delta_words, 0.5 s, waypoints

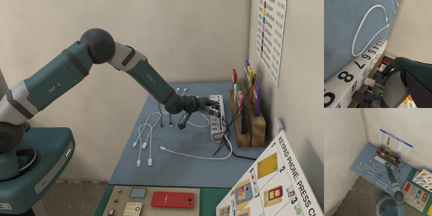R 192 535 941, 89 43 -12, 13 0 99, 8, tips 17 31 106, 18 64 108, 6 43 73. Base. Camera 606, -5 46 89, 99 11 0

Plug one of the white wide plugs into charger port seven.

R right 0 tipaway 1 close 7t500504500i501493500m500501501 B500500500
